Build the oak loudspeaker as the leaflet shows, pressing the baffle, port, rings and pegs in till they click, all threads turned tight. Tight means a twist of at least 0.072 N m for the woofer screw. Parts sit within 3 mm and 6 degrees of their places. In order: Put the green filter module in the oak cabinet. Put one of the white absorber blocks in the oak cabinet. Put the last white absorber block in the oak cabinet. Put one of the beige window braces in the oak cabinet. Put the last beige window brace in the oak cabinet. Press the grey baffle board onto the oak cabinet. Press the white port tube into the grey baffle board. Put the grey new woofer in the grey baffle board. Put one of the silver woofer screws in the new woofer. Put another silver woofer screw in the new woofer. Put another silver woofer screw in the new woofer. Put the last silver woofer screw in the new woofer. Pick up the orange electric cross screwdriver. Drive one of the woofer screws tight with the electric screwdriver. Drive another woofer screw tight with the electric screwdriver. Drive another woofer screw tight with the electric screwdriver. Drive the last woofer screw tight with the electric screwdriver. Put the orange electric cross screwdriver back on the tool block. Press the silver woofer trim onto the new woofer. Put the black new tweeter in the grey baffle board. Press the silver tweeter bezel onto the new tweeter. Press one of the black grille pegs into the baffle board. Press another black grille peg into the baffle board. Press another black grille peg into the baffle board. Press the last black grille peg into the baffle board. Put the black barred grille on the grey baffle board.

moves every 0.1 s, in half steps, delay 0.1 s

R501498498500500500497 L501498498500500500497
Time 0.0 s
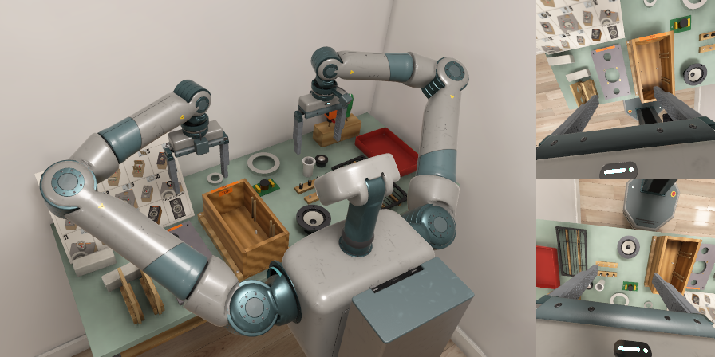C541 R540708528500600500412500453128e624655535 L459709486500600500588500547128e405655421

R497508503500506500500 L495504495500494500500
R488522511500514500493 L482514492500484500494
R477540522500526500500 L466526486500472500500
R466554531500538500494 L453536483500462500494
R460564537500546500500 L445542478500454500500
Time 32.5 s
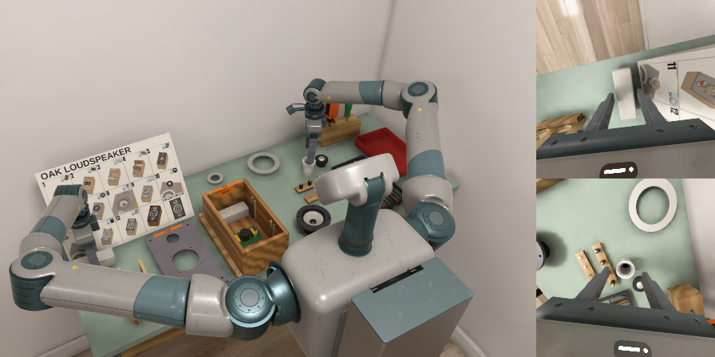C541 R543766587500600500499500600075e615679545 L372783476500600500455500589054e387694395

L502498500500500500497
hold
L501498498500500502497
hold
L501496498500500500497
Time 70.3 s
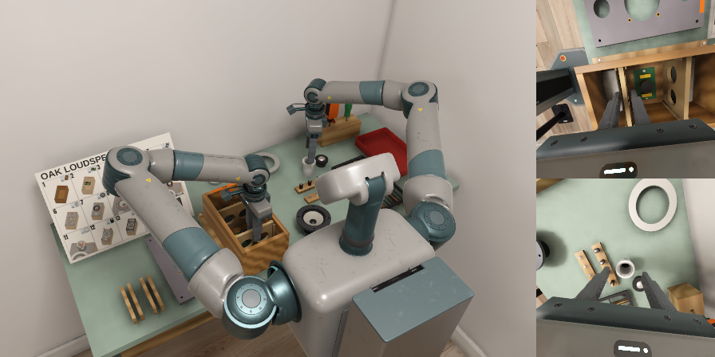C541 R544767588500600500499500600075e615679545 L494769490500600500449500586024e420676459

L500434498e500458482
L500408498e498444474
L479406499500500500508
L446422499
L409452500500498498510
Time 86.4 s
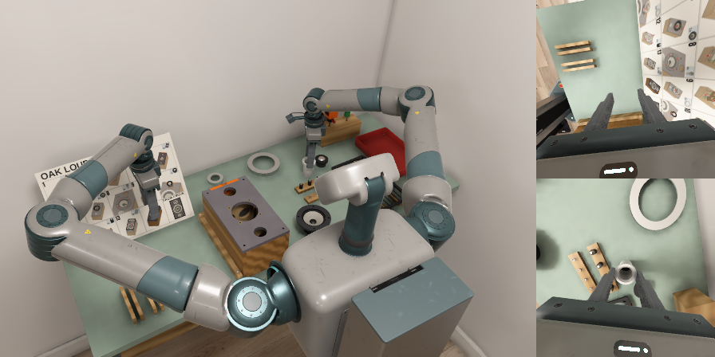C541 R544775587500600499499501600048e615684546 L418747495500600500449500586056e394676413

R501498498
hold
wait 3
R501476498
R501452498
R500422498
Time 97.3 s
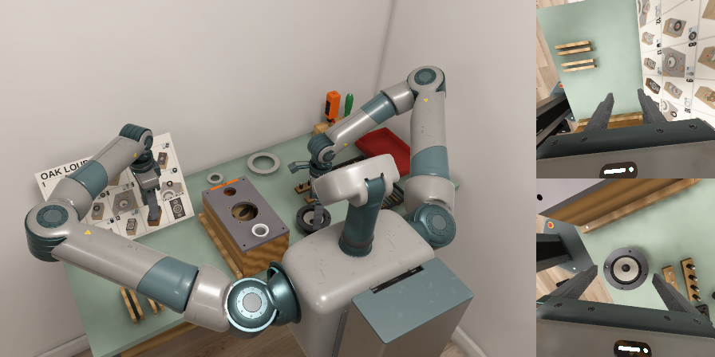C541 R543771518500600500499500600128e616665541 L418747495500600500449500586056e394677413

R500534500
R501526498e495530512
R501516498e500524508
Re501516506
hold
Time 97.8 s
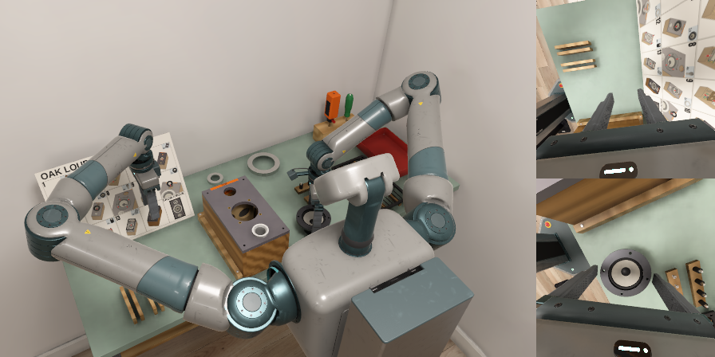C541 R543778518500600500499500600128e614671543 L418747495500600500449500586056e394676413

hold
hold
R502498500500500500493
hold
R502498500500500500493
hold
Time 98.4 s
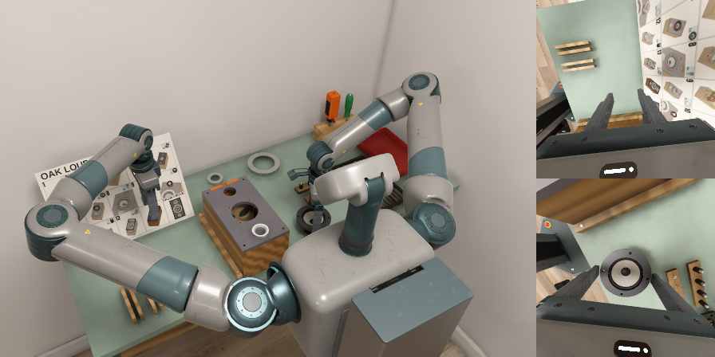C541 R543778518500600500499500600121e614672543 L418747495500600500449500586056e394676413

R501498498500500500493
hold
hold
R501498498500500500504
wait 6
R500498498
hold
hold
R501476498
R500450498
R495416497
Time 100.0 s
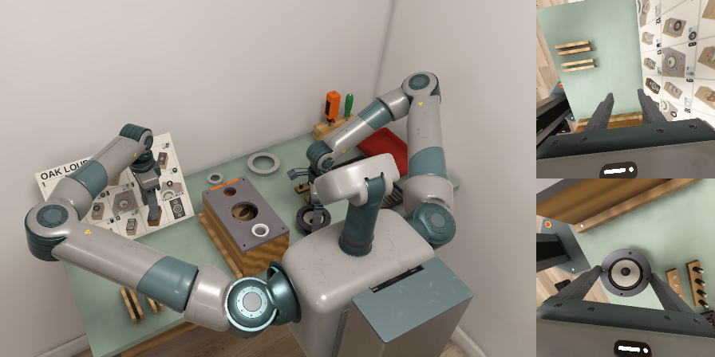C541 R543777518500600499499501600116e614671543 L418747495500600500449500586056e394676413

R490390494502502501500e514438474
R484372494e511428469
R477364491e504424466
R471362491500504500500e495426464
R460366489500504500500e484430467
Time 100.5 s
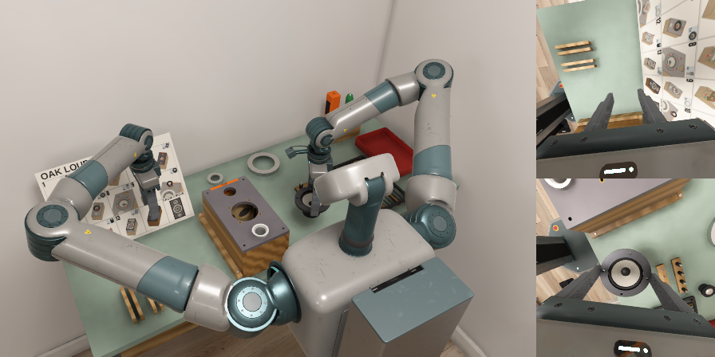C541 R540753517500600500500500600116e617659538 L418747495500600500449500586056e394676413

R438382482500508500500e454436470
R414404476500510502500e420444476
R390436469500512502500e390456482
R375462467500512502500e370466482
R368480464500514500500e359478481
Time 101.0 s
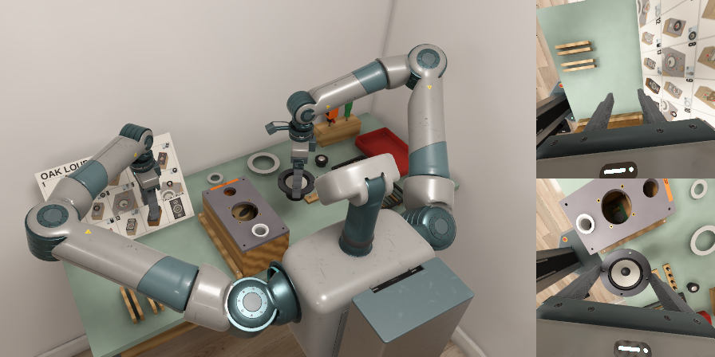C541 R523732513500600500507500600116e606645531 L418747495500600500449500586056e394676413

R368488464502514501500e358486477
R367492462502514501500e362494474
R372498465500514502500e370504472
R396518470500512502500e388516478
R425536479500508502500e415524488
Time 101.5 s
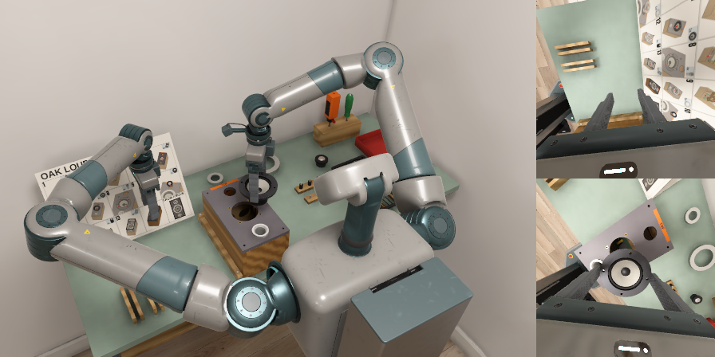C541 R494731505501600500517500599116e576641526 L418747495500600500449500586056e394676413

R458544490e446526499
R484540496e470524505
R500524500e487516505
R504510499e495510503
Re497506503
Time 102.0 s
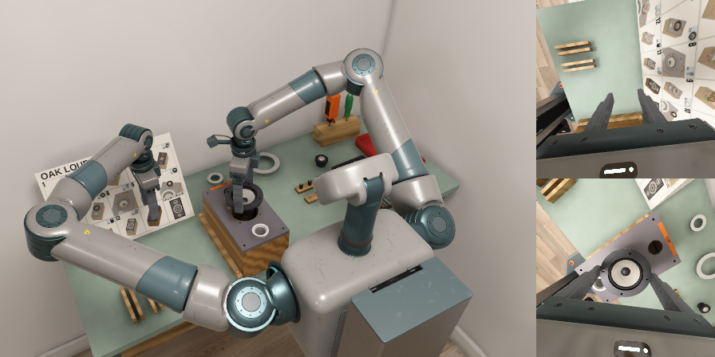C541 R486740504500600500520500598116e565645525 L418747495500600500449500586056e394676413

hold
hold
hold
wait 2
R506494501
hold
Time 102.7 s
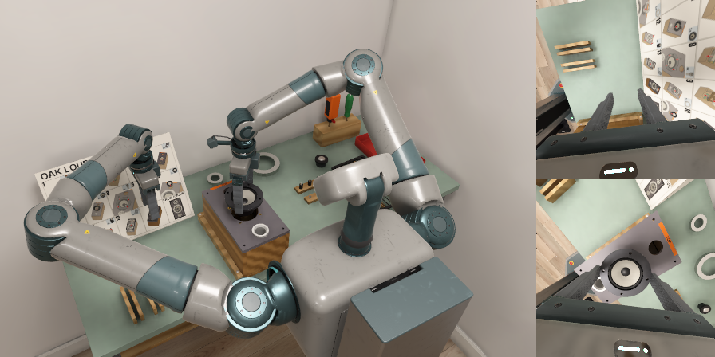C541 R486740503500600500520500598116e565646525 L418747495500600500449500586056e394676413

hold
hold
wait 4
R501510498
R501528498
R501546498
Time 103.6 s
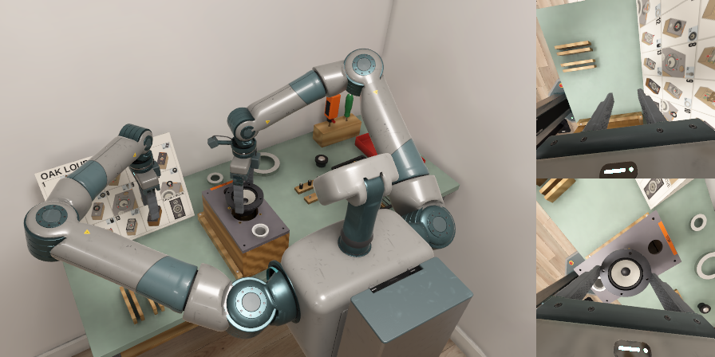C541 R487740504500600500520500598116e565646525 L418747495500600500449500586056e394676413

R504550499
R504542499
R504530499
R504520499
R503518497
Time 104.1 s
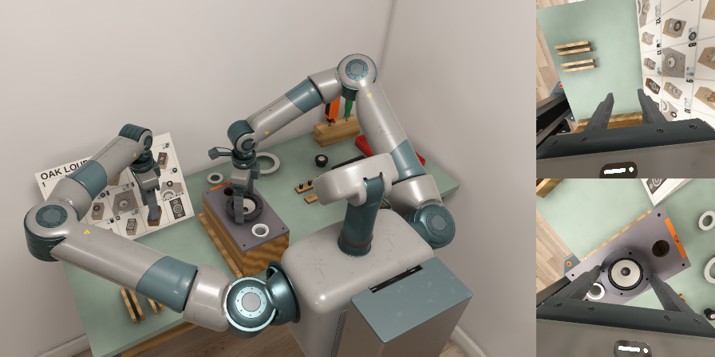C541 R487751504500600500520500598116e562651527 L418747495500600500449500586056e394676413

R502516500
R502514500e492510502
Re494506499
R503500497
hold
